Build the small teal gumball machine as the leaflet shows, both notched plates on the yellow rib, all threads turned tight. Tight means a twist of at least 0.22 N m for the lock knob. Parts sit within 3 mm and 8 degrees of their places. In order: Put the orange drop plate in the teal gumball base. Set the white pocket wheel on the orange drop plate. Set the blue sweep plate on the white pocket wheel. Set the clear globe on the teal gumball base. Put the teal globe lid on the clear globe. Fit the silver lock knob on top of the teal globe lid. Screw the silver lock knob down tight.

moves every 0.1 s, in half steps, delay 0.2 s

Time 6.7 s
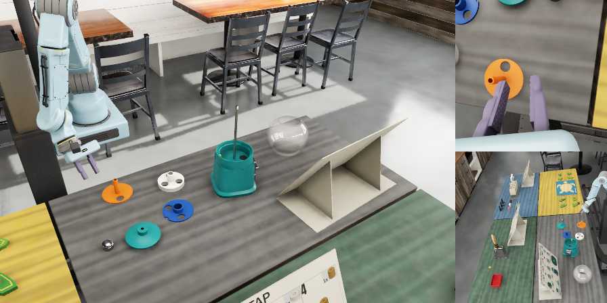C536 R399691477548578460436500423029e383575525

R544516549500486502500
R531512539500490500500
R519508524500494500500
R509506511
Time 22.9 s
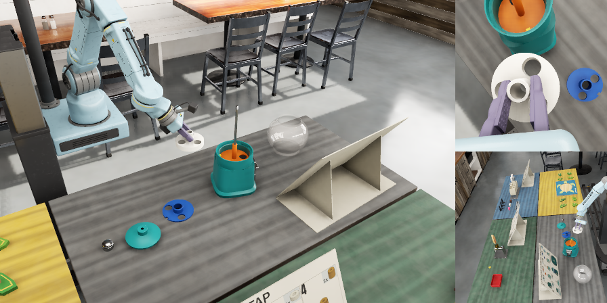C536 R479668505564577502503500400024e405572542

R543404505500520500500
R543404505500520500500
R543408503500520500500
R539416504500518500500
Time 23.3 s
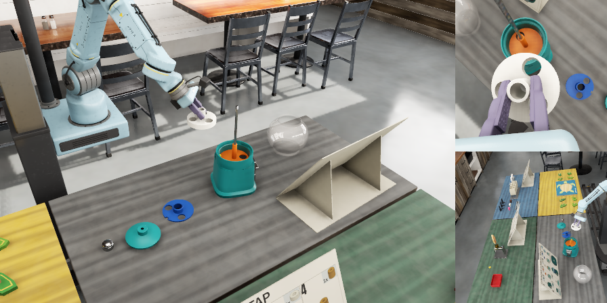C536 R488647505563577492488500401024e405567555

R532432502500516500500
R522452502500512498500
R512472503500506498500
R504486502
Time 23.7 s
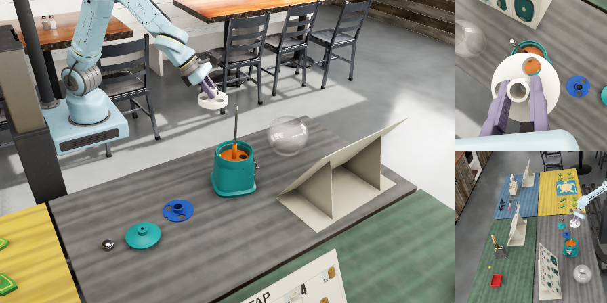C536 R496631506561577484476500403024e406565564

R502496500500502500500
hold
hold
R512502499
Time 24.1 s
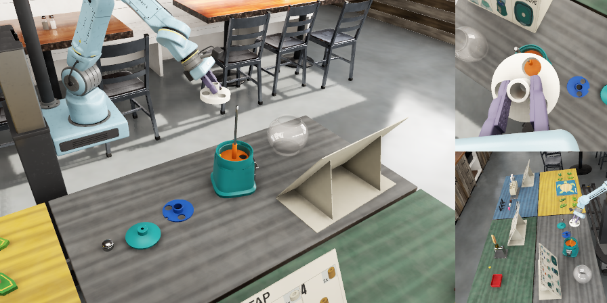C536 R497628506562577483473500404024e407565566

R530504497
R554506496
R568508496
R562514495500498500500
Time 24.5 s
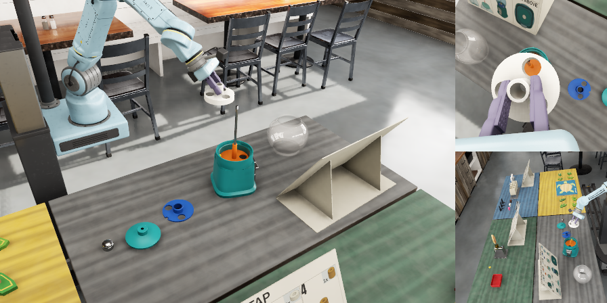C536 R500628506561577483473500404024e409566565

R548520497
R526528497
R510542501
R500562500e508512483
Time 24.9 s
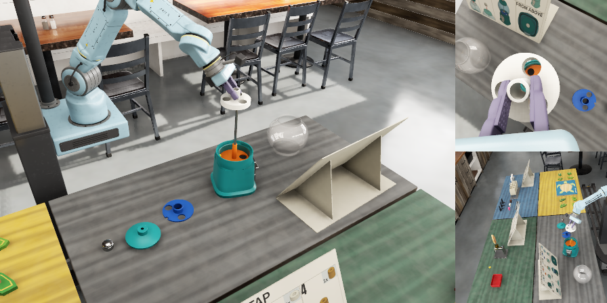C536 R513632505561577484474500403024e420573563

R498580500e509514477
R500592498e515520474
R500594500e519524470
R498592500e516524466
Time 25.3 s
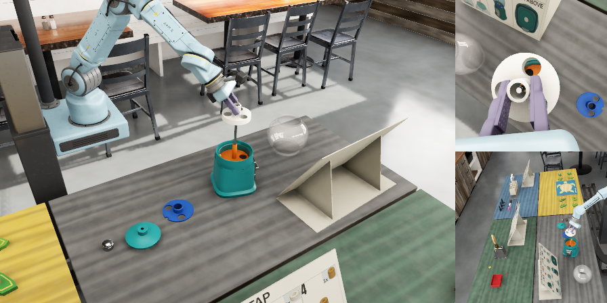C536 R514647505561577483474500403024e423576560

R498582500e514524462
R498566500e510522465
R498550500e507518471
R500546500e505520469
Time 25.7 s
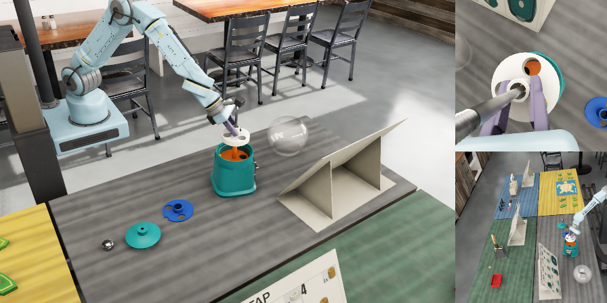C536 R514666505561577483474500403024e426581552

R500552500e504524463
R500556500e503526457
R498552500e501526456
R500536500e498520466
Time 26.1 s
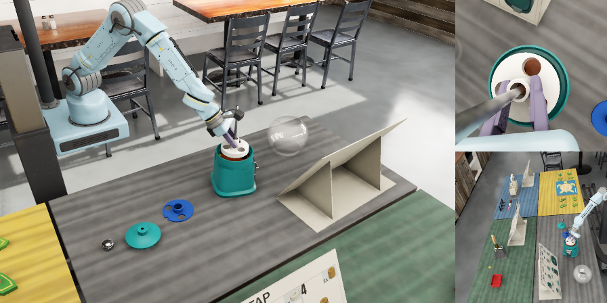C536 R514676505561577483474500403024e428586545

R500520500e498512480
Re499504492
R498504500
hold
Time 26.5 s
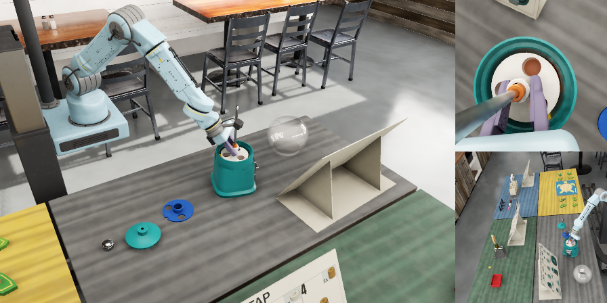C536 R514684505561577483474500403024e428590538

R500500500
hold
hold
R500500500500500500514
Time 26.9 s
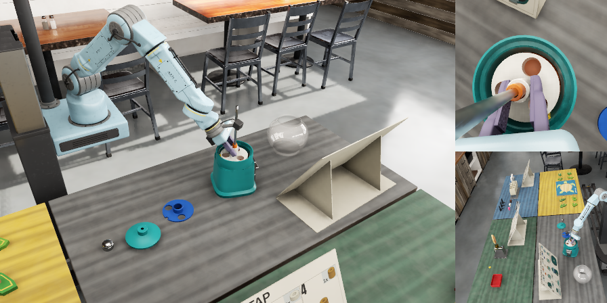C536 R514684505561577483474500403024e428590538

hold
hold
hold
hold
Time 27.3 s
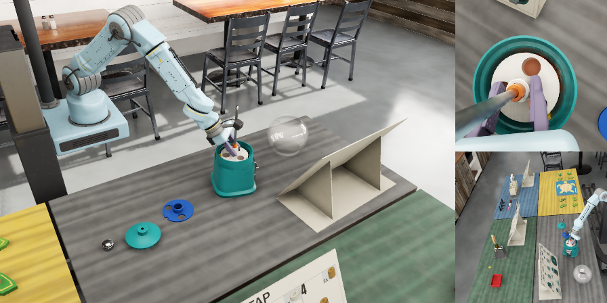C536 R514684505561577483474500403038e428590538

hold
R496496498
R490490499
R476474501
R460458500
R445456492
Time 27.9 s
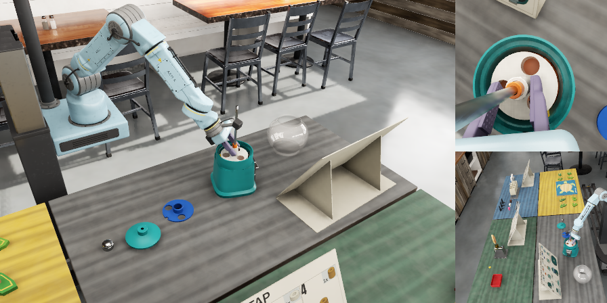C536 R513683505561577483474500403038e427589538

R438468483500498500500
R434492467500494500500
R432512453500492500503
R433530441502492498500
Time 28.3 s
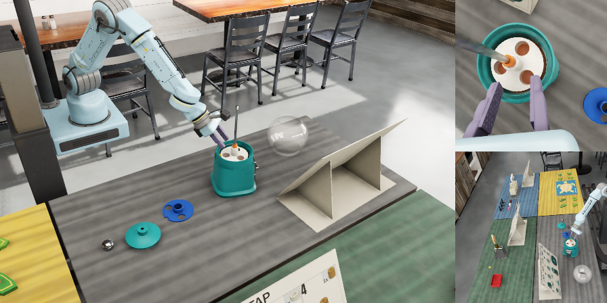C536 R502675503562577484475500403038e416581538

R435538437500490498500
R430540433500490498500
R433540437500490500500e436538431
R432542435500492500500e439540438
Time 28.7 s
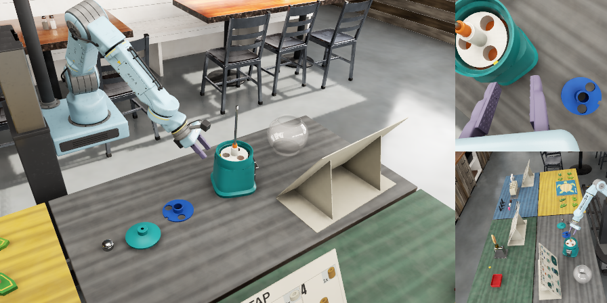C536 R487680491563577487481500402041e401585521

R436542435502492498504e448540447
R443546442502490498500e456544451
R454550447500490498500e465546456
R467548459500492498500e476544462
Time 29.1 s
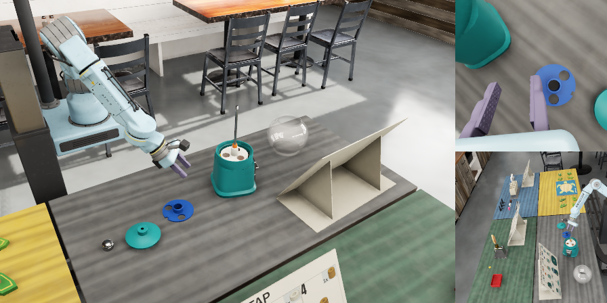C536 R473689478564576492488500401041e388593507

R474542467500494500500e485540470
R483530478500496500500e490528479
R490518487
R497506494
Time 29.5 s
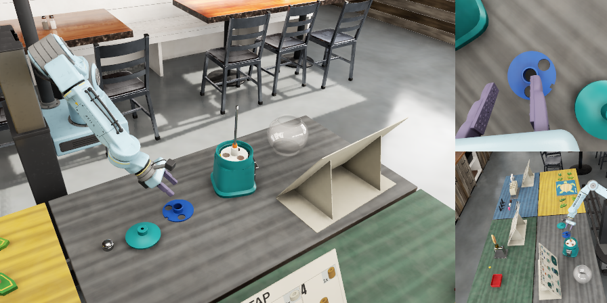C536 R465699468566575496494500400045e382603499

hold
hold
hold
R504510502
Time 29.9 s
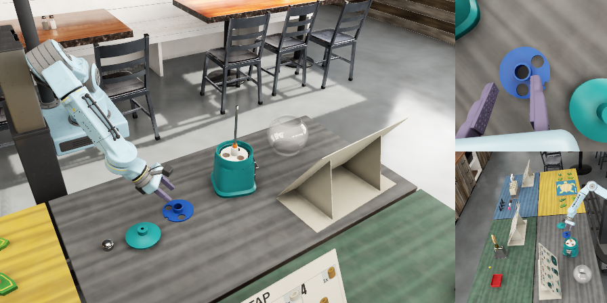C536 R463702466566575497495500400045e381605498

R510520501
R516532500
R518540500
R518542500
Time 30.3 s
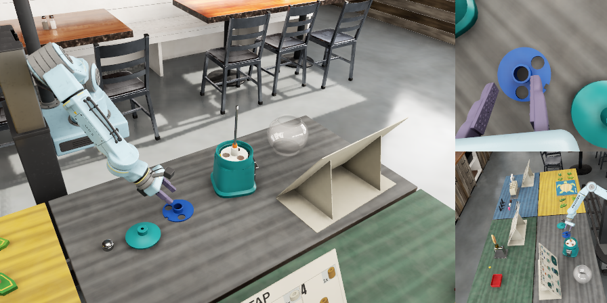C536 R465704466566575497495500400045e382607497

R516538500
R512530503
R508522503
R504514504
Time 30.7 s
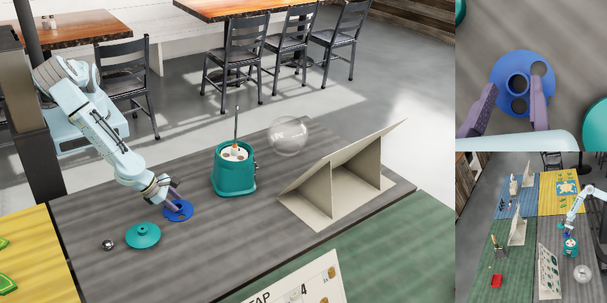C536 R468712466566575497495500400045e385615493

R504506502
R502502502
hold
hold
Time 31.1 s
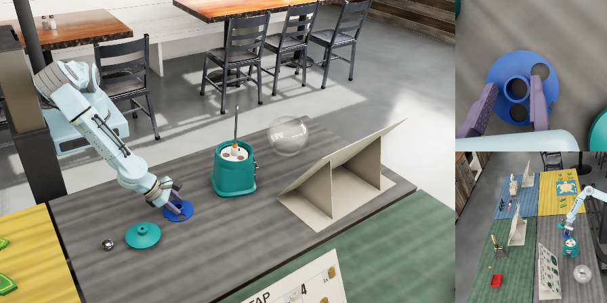C536 R470716467566575497495500400045e386618492

R500500500500500500460
R500500500500500500460
R500500500500500500460
R500500500500500500463
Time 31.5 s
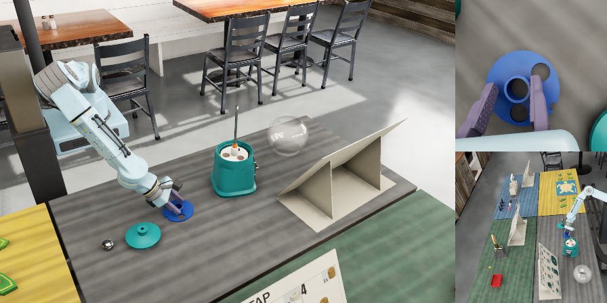C536 R470716467566575497495500400042e386618492

hold
hold
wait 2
R502486502500502500500
R505470506500504500500
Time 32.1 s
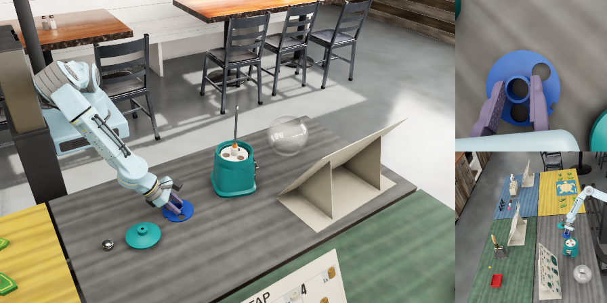C536 R470716467566575497495500400033e385618492

R508444513500510500500
R510424519500516500500
R515410526500518500500
R518406532500518500500
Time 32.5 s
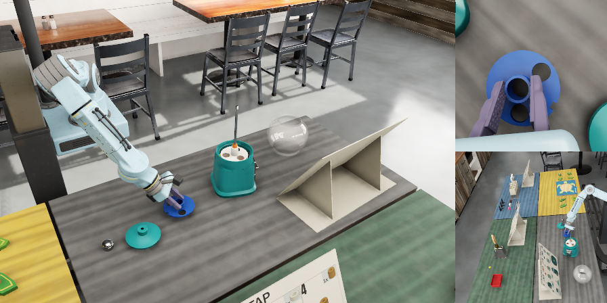C536 R471709469566575494491500400032e386612494

R520406536500520500500
R522406538500520500500
R522408538500520500500
R520410536500518502500
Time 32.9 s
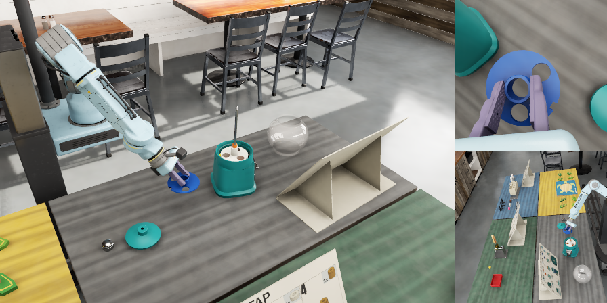C536 R474689475564575485477500403032e388594506

R520416534498516502500
R519424530498516500500
R515432526500516500500
R515434526500514500500
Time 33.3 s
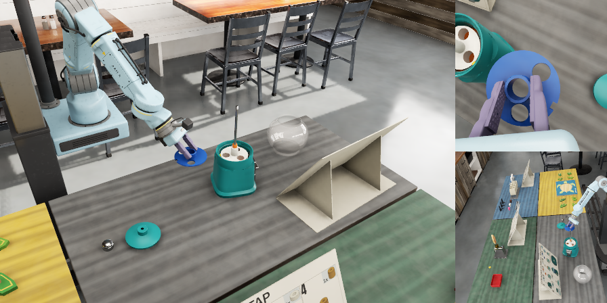C536 R479670483561576476464500407032e397577529

R515434526500514500500
R513434525500514500500
R515436526500514500500
R515436526500514500500
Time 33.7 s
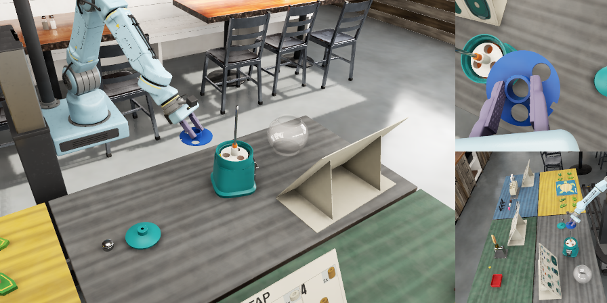C536 R482655489558575469453500412032e404569549

R515434526500514500500
R513434527500514500500
R513444523500512500500
R510462515500508500500e499496528
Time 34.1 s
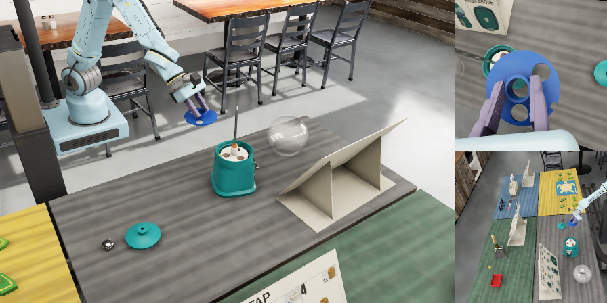C536 R485641495555575464445501417032e407565565

R505482508500506500500e497498512
hold
R500498500
hold
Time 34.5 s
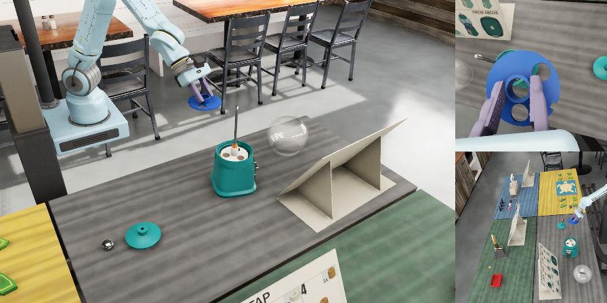C536 R487632498553575461440501420033e407564573

R500500500
R508502503
R521502506
R541504509
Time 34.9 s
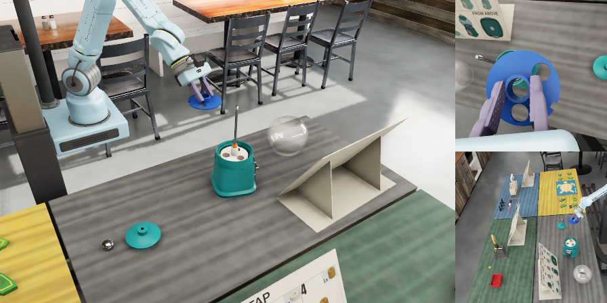C536 R487632498553575460439501421032e407564573

R564504515
R579506519
R581506519
R568514517
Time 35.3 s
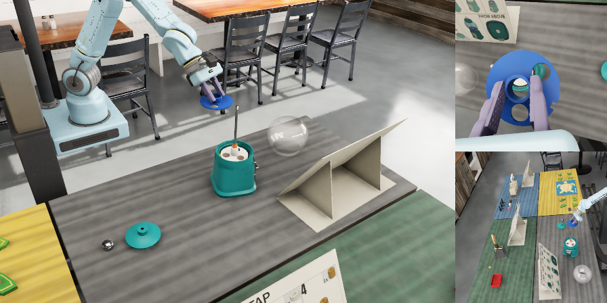C536 R498633501552575460439501421032e414567574

R550528513
R529546505
R510568501
R502586500
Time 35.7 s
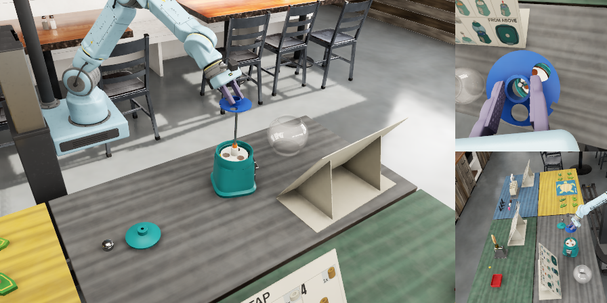C536 R511637504552575460439501421033e425574576

R500598500
R500600500
R498600502
R498592502
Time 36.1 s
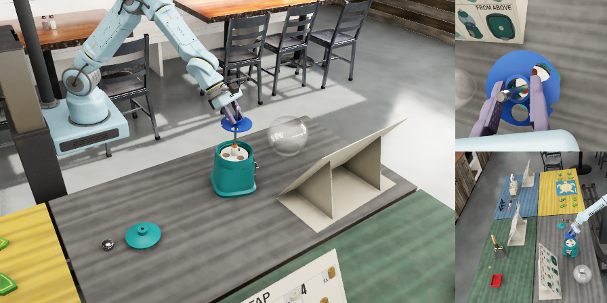C536 R512656504552575460439501421033e431579572

R500574500
R500554500
R498538500
R498532500
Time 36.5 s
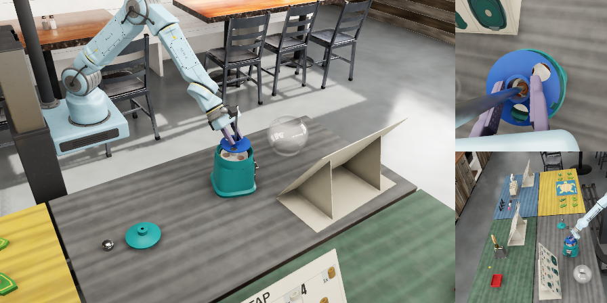C536 R512673504552575460439501421033e435585564

R500530500
R502524500500498500500
R502514502500496500500
R500506500
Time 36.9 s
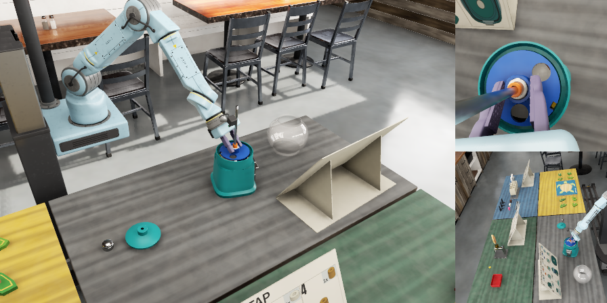C536 R512682504552575460439501421032e436587558

R498502500500502500500
R498502500500504500500
R500502500500504500500
R500502500
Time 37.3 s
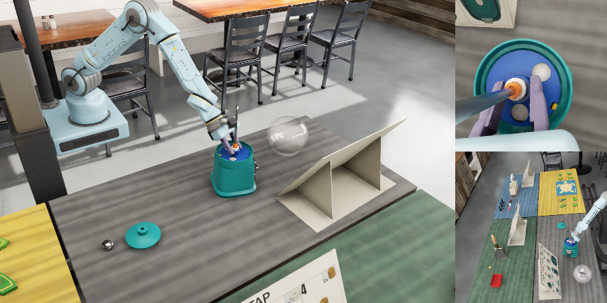C536 R512683504553575460439501421032e436588556

R500502500500500500500
R500502500500498500500
hold
hold
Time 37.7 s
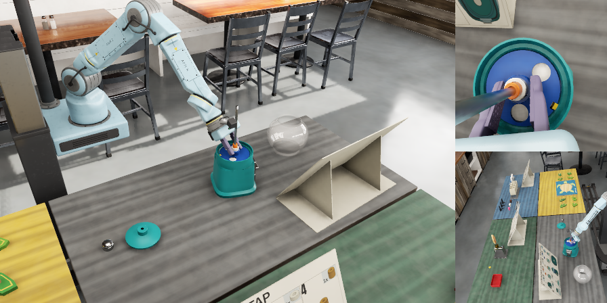C536 R512683504552575460438501421033e437589557

R500502500500500500514
hold
hold
hold
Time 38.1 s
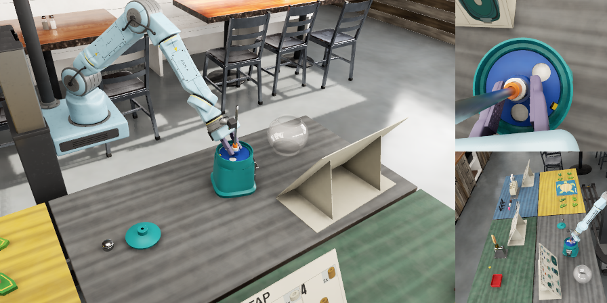C536 R512684504552575460439501421035e437589557

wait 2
R496494500
R489486505
R478468517500498500500
R471452531500496500497
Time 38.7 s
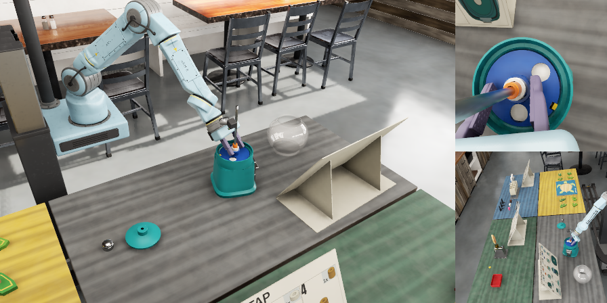C536 R512683504552575460439501421047e436588557

R483446546500492500500
R503454560500488500496
R534468571500482500500
R557480578500476498496
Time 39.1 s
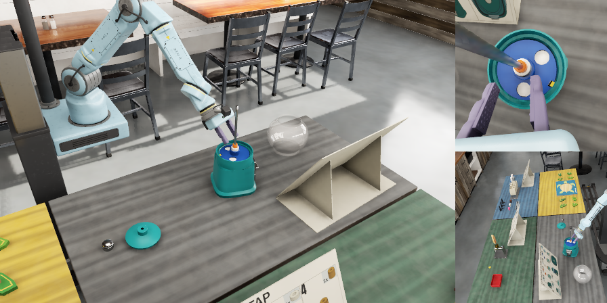C536 R507674510554575462441501419044e430580562

R572488583498472498500
R576490584498472498495
R578492588500472498500
R578492586500470498496
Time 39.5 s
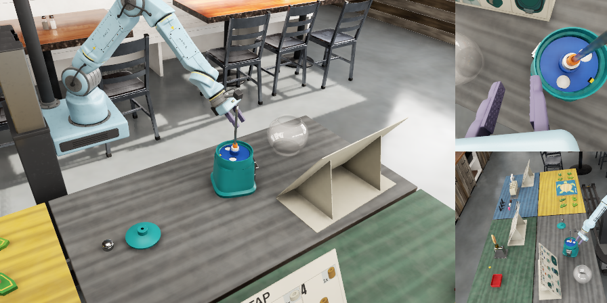C536 R516669525560574469454501411036e431579569

R578492586500470498500
R576490586500470498495e529528511
R576490586500470498500
R576492584500472498496
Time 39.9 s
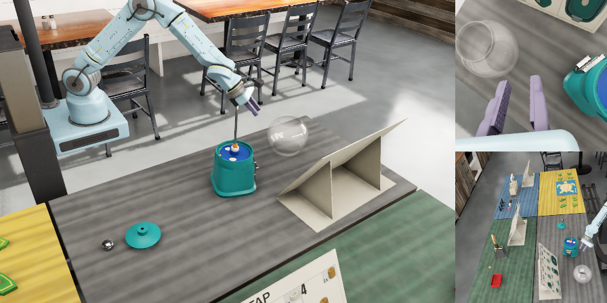C536 R535667546566573484477500403027e437584575

R574500582500472498500
R567508573502472496496
R555516560502474496500
R543520545500476498500
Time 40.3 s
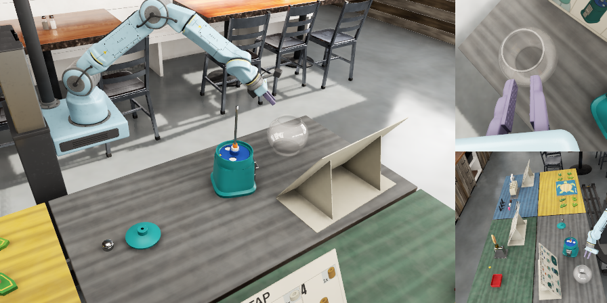C536 R551666564569573499498500400019e445593579

R530516531500482498500
R518510518500490498500
R507504509
hold
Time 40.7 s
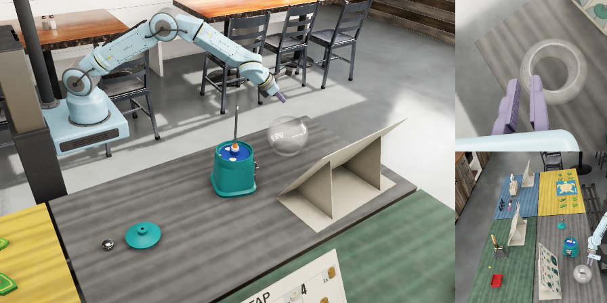C536 R561669574569572510514500401015e451602578

hold
hold
hold
R504508500
R508516499
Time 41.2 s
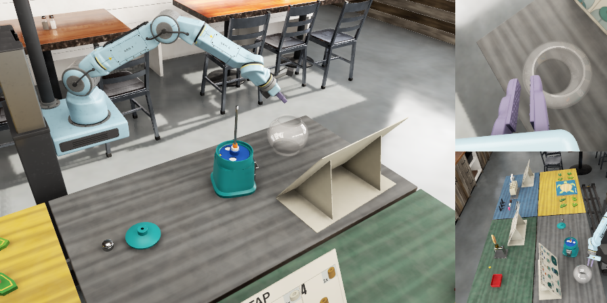C536 R562670576569571512517500401015e452603578

R514530498
R516540498
R514546500
R510542501
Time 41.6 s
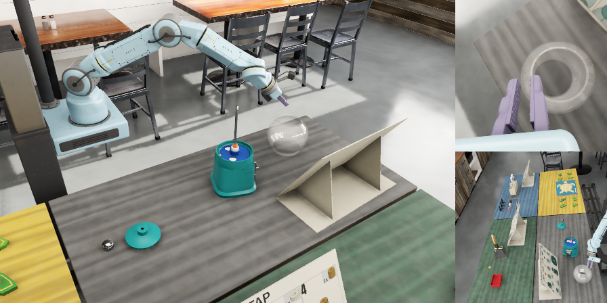C536 R564673576569571512517500401015e454606578

R504534504
R502528504
R500518504
R500508504
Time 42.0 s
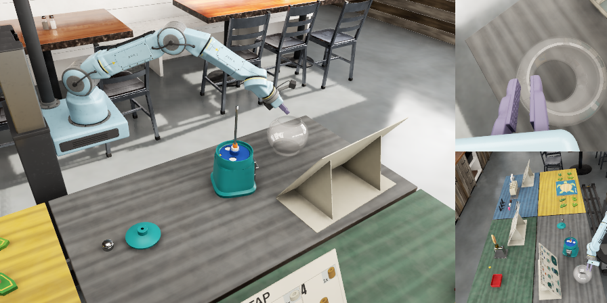C536 R566683576569571512517500401015e457613577

R500504502
hold
hold
R500500500500500500486
